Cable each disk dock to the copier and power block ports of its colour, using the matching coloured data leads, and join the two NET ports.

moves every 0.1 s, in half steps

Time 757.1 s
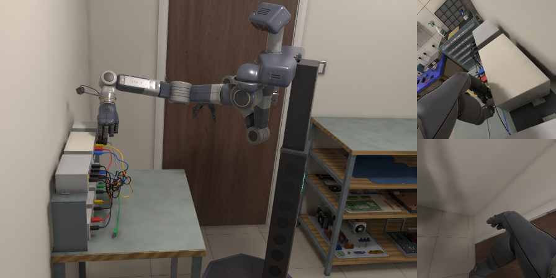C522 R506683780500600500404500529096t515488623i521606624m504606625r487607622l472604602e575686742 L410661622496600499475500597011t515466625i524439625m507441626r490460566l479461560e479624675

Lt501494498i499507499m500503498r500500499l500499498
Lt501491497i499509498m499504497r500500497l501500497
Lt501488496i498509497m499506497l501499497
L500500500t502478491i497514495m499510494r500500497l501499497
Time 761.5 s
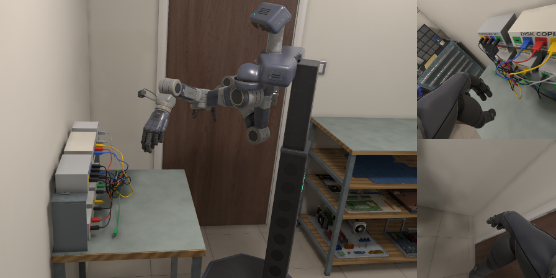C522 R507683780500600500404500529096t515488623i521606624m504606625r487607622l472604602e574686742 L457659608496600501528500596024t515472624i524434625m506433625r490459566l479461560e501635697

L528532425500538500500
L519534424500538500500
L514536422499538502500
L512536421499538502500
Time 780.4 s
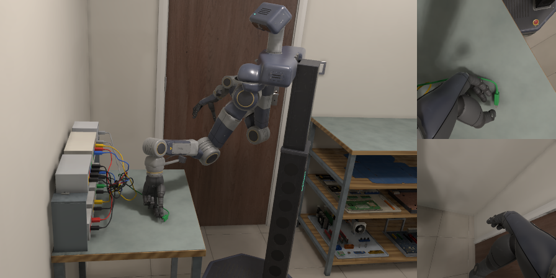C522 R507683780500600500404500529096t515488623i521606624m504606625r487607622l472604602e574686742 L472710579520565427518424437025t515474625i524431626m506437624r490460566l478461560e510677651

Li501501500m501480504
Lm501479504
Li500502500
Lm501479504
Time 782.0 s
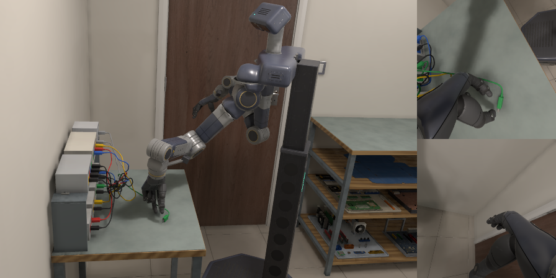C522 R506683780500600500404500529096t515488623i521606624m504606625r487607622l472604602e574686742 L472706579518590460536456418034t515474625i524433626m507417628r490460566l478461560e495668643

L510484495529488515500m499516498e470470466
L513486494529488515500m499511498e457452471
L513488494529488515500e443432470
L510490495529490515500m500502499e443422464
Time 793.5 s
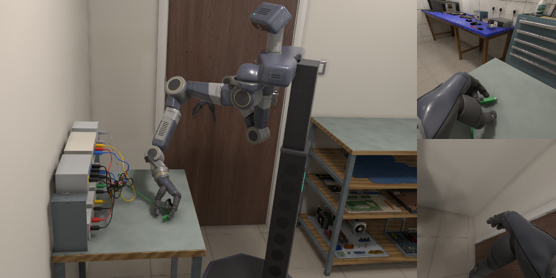C522 R506683780500600500404500529096t515488623i521606624m504606625r487607622l472604602e575686742 L475711580479576439406500533018t515476625i516430626m506457574r490460566l478461560e478620673

L490498505
L490498505
L488498504
L488498504
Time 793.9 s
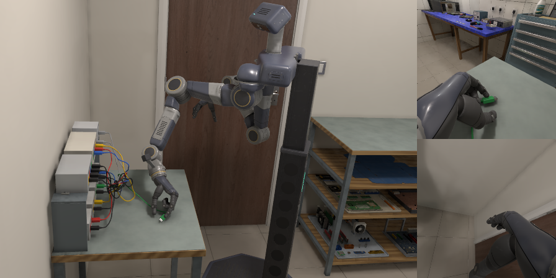C522 R506683780500600500404500529096t515488623i521606624m504606625r487607622l472604602e575686742 L472711581479576439406500533018t515476625i516429626m506457574r490460566l478461560e478620673

L490500505e504508506
L490500503i499503499e505512508
L495502502
L497502501i499504499
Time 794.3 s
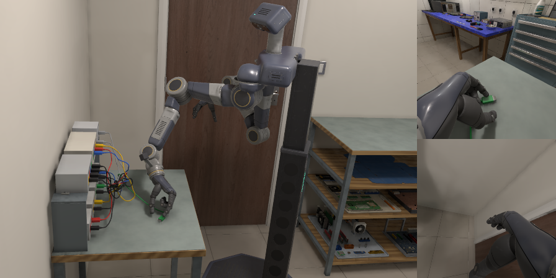C522 R507683780500600500404500529096t515488623i521606624m504606625r487607622l472604602e574687742 L470711582479576439406501533019t515476625i515428626m506457574r490460566l478461560e478621674

hold
Li500505499
Lt500498499i500503499
L506502500t500493499i501506499m500500499r500500499l501500499
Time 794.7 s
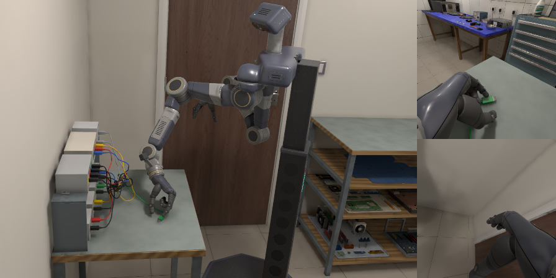C522 R507683780500600500404500529096t515488623i521606624m504606625r487607622l472604602e574687742 L470711582479576439406501533018t515476625i515429625m506457574r490460566l478461560e478621674

L513500499502502501500t500491498i501508499m500500497r500500497l501500497
L518500498502504501500
L520500497t500494499i500506499m500500497r500500497
L518500496499502502500t500504501i499499501m500500503r500500502l500500502
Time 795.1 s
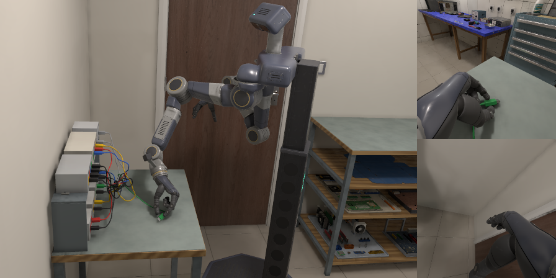C522 R506683780500600500404500529096t515488623i521606624m504606625r487607622l472604602e574687742 L473711581477577440406500535004t515466623i516437624m506457571r490460563l479461557e479621675

L514500497t500501500i499500500m500500503r500500502l500500502
Lt499505501i499497501m500500502
L504500500t500503501m500499501r500500501l500500501
hold
hold
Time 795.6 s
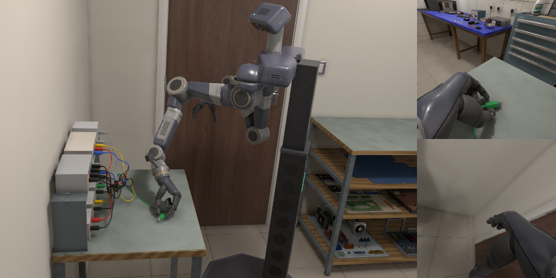C522 R506683780500600500404500529096t515488623i521606624m504606625r487607622l472604602e574687742 L474711581477577440407500536011t515471624i515434625m506457574r490460566l479461559e479621675

hold
Le512518515
Le524540528
Le529548530
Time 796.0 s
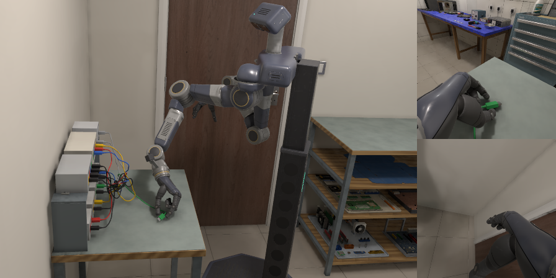C522 R506683780500600500404500529096t515488623i521606624m504606625r487607622l472604602e574686742 L474711581477576440407500536012t515472625i515434625m506456574r490460566l479461560e482625679

Le533552527
Le534552523
Le535552519
Le539558515
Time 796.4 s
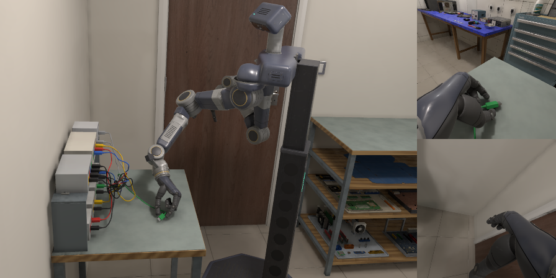C522 R506683780500600500404500529096t515488623i521606624m504606625r487607622l472604602e575686742 L474711581477576440407500536012t515472625i515434625m506456574r490460566l479461560e489637684

Le543560511
Le545564504
Le548564498
Le548564492
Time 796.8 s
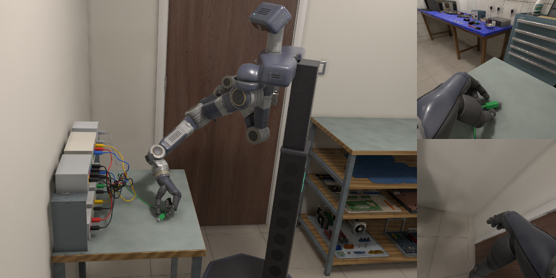C522 R506683780500600500404500529096t515488623i521606624m504606625r487607622l472604602e575686742 L474711581477576440407500536012t515472625i515434625m506456574r490460566l479461560e499651685

L503500499504500506500e536544494
L505498498509500516500e512508502
L506498496512500526500
L506500496515502529500
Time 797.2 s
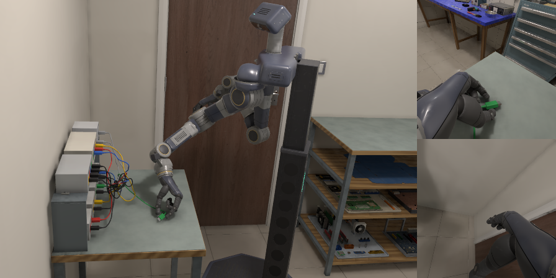C522 R506683780500600500404500529096t515488623i521606624m504606625r487607622l472604602e575686742 L475711581468577444407487535012t515472625i515434625m506456574r490460566l479461560e503655686

L507500498515502529500
L507500498515500529500
L508502496515500529500
L508502496514502526500
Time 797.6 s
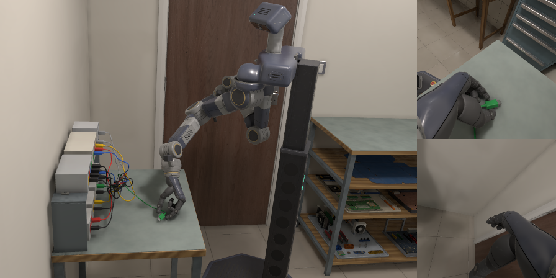C522 R506683780500600500404500529096t515488623i521606624m504606625r487607622l472604602e575686742 L475711581451573453413463533012t515472625i515434625m506456574r490460566l479461560e499649687

L505500498509502521500
hold
hold
hold
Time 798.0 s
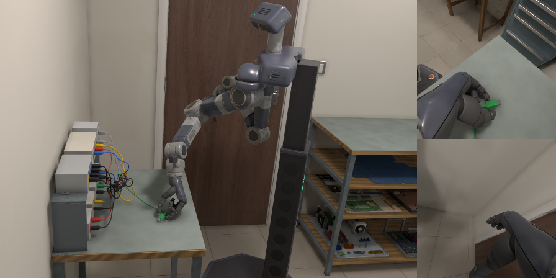C522 R507683780500600500404500529096t515488623i521606624m504606625r487607622l472604602e575686742 L475711581444571457417454532012t515472625i515435625m506456574r490460566l479461560e498647687

L500502500501500498500t500494500i500504500
L500504500499500497500
L498504499499500497500t500494500i501505500
L501504498499500497500t500495500i501504500
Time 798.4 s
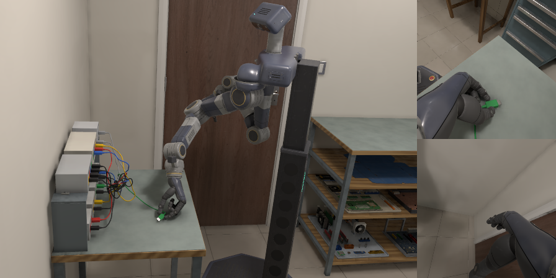C522 R507683780500600500404500529096t515488623i521606624m504606625r487607622l472604602e575686742 L475712581445571456416456532005t515468625i515438625m506456574r490460566l479461560e498648687

Lt500497499i500502499
L501502498t500493497i500505498m500500498r500500498l500499498
Lt500492497m500500497r500500497l501500497
Lt501491498i501506499
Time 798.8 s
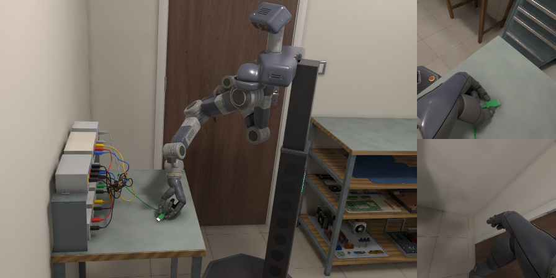C522 R506683780500600500404500529096t515488623i521606624m504606625r487607622l472604602e575686742 L475712581446571456416456533004t515467624i516440625m506456572r490460564l479461558e498648687

Lm500500497r500500497l501500497
Lt500492498m500500497r500500497
L501502498499500497500m500500497l500500498
L498502499497500486500m500500497r500500497l500500498
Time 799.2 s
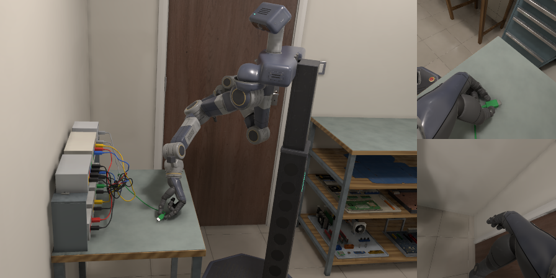C522 R507683780500600500404500529096t515488623i521606624m504606625r487607622l472604602e575686742 L475712581447572455415458533004t516467625i516440625m507456569r490460561l479461555e498648687

L495502502492500476500
L493502502488500470500m500500497r500499498l500499498
L493502502486500467500
L493502502486500467500
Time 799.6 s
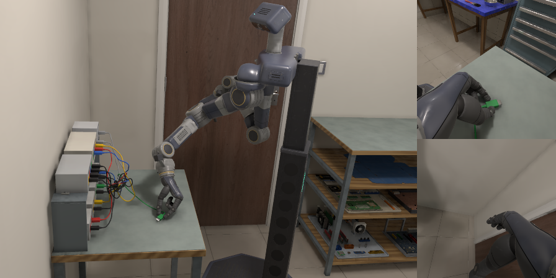C522 R507683780500600500404500529096t515488623i521606624m504606625r487607622l472604602e575686742 L474712581465578449408482536004t516467624i516440625m507456566r490459559l479460553e500650686

L493504502486500467500m500500498r499499499l500499499
L493504502486500467500
L493504502486498467500
L493504502486498467500
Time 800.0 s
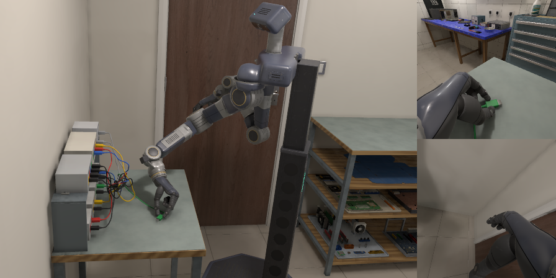C522 R507683780500600500404500529096t515488623i521606624m504606625r487607622l472604602e575686742 L473712582482579441407506536004t516467624i516440625m507456564r490459558l478459552e501655682

L494504500488500470500
L498504499494500483500
L501504498498500495500
hold
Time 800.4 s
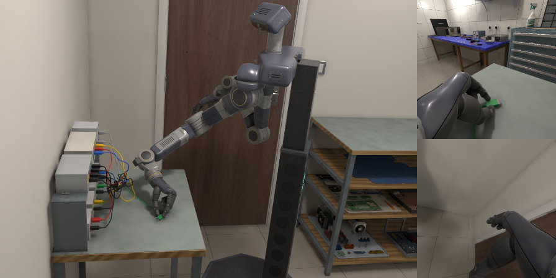C522 R507683780500600500404500529096t515488623i521606624m504606625r487607622l472604602e575686742 L472712582493577436409521535002t516465624i516439626m507456564r490459558l478459552e500658679

hold
L501502498505500510500t500497499i500503499
L501502498509500521500t500501500i500500501
L503502499513500528500t500502500i500499500
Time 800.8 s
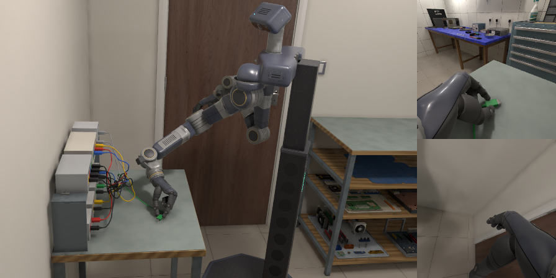C522 R507683780500600500404500529096t515488623i521606624m504606625r487607622l472604602e575686742 L472713582486579440407510536004t516466624i516437626m507456564r490459558l478459552e500656681

L505500498515500533500t500503500i500499499
L505498498514500533500i500500499
L505496498510500529500
L504498500501502513500
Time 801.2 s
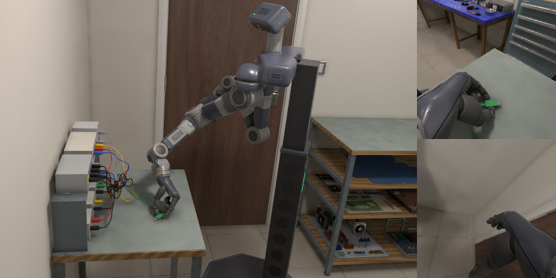C522 R506683780500600500404500529096t515488623i521606624m504606625r487607622l472604602e575686742 L472712582468578447408486536007t516468624i516436626m507456564r490459558l478459552e500651685

L503504499493502495500
L503508499490502488500
L500508500490502488500
hold
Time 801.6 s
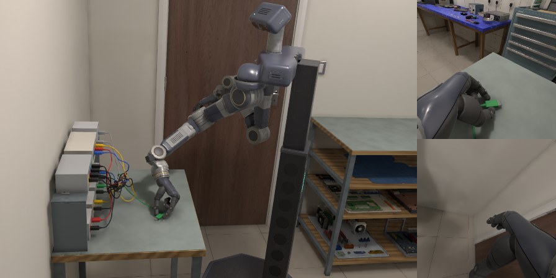C522 R507683780500600500404500529096t515488623i521606624m504606625r487607622l472604602e575686742 L472713582472577442408495538007t516469624i516438625m507456564r490459558l478459552e503654685

hold
L503506497504506508500t500499500i499498500
L506504496507514515500
L504504495510518519500t501498500e511494517
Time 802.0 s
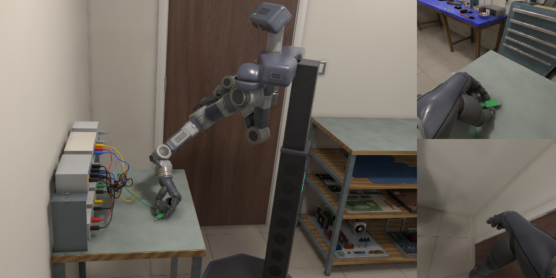C522 R507683780500600500404500529096t515488623i521606624m504606625r487607622l472604602e575686742 L473713582463576446411488544007t516469624i516438625m507456564r490459558l478459552e504654687

L503506497509516516500
L501506496505510510500
Li499497501
hold
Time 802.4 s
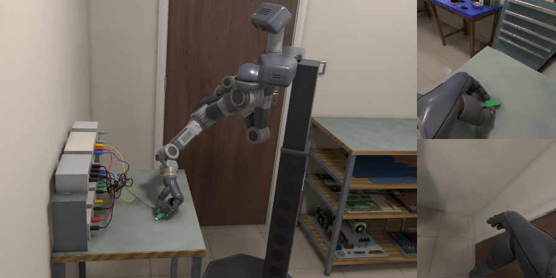C522 R507683780500600500404500529096t515488623i521606624m504606625r487607622l472604602e574686742 L473713582456575450414482548006t517468624i516438625m507456564r490459558l478459552e505653689

hold
Li499496502
Lt499497499i499500500m500501510r500501508l501502507
Lt499493498i501505499m500501508r500501506l501502506
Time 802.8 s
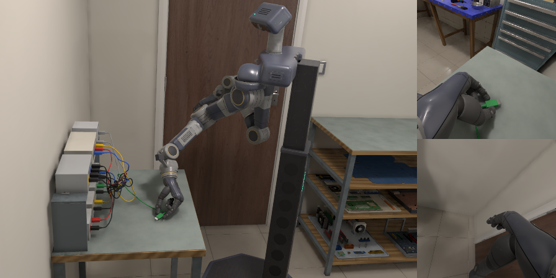C522 R507683780500600500404500529096t515488623i521606624m504606625r487607622l472604602e574686742 L473713582456575450414482548005t516468624i515438625m507457569r490460562l479460555e505653689

L497508497t499490497i501508497m500500503r500500502l500500502
Lm500500497r500500497l500500498
Lt501491498r500500497
Lm500500497r500500497l501499498
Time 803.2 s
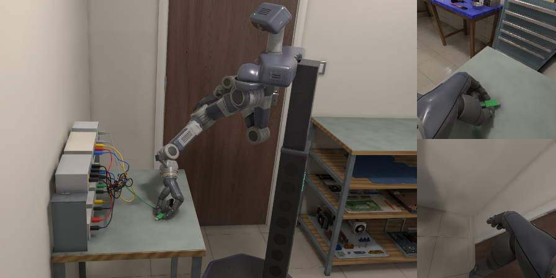C522 R507683780500600500404500529096t515488623i521606624m504606625r487607622l472604602e574686742 L473713582456575450414482548003t515466624i516439624m507457568r490460561l479461555e505653689

Lm500500497r500499497l501499498
Lm500500497l501499498
Lm500500497r500499497l500499498
Lt501495499i501504499m500500499r500500499l500500499
L496504499504502506500t500499500i500501500m500500501r500500501l500500501
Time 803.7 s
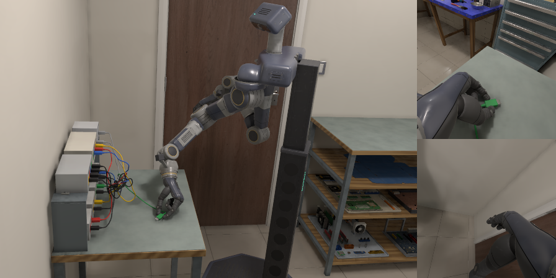C522 R507683780500600500404500529096t515488623i521606624m504606625r487607622l472604602e574686742 L473713582456575450414482548004t516466624i516439624m507457564r490459557l479459552e505653689

L498502499508502512500t500501500i500499500m500500502
L501500498514502520500
L503498497515502523500
L501498498508500514500
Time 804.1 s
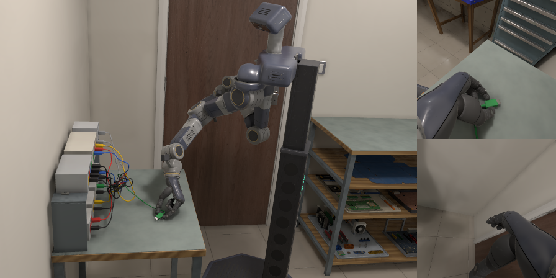C522 R507683780500600500404500529096t515488623i521606624m504606625r487607622l472604602e574686742 L473712582447573456418469548006t516468624i516437625m507457566r490459559l478459554e501649689

L501498498502500505500
hold
hold
Lt499499500i499498501m500500503r500501502l500501502
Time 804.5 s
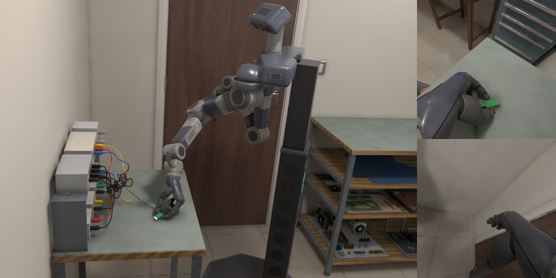C522 R506683780500600500404500529096t515488623i521606624m504606625r487607622l472604602e574686742 L473712582444572458419465547006t516468624i516437625m507457566r490459559l478459554e501648689

Lt499495500i499502501m499500508r500501507l500502506
Li500502501
Lt500499500i500499500
Lt501495498i501504498m500499500r500499500l501500500
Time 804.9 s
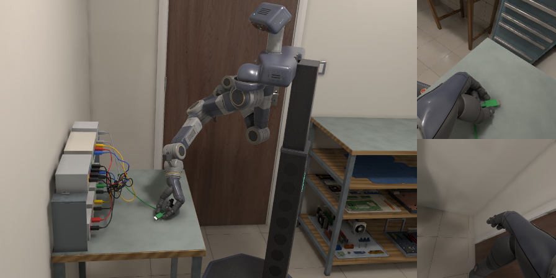C522 R507683780500600500404500529096t515488623i521606624m504606625r487607622l472604602e574686742 L473712582444572458419465547004t515466625i515437626m506457573r490460565l478461559e501648689

Li501505498m500500497r500500497l501499497
hold
L503500499i500504499m500500497r500500497
Lm500500497r500499498l500499498
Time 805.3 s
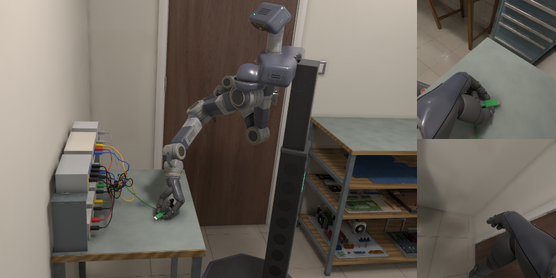C522 R506683780500600500404500529096t515488623i521606624m504606625r487607622l472604602e574686742 L473712582444572458419465547004t515466624i516438625m506457571r490460563l479460557e501648689

Lr500499498
hold
hold
L499500502495500492500
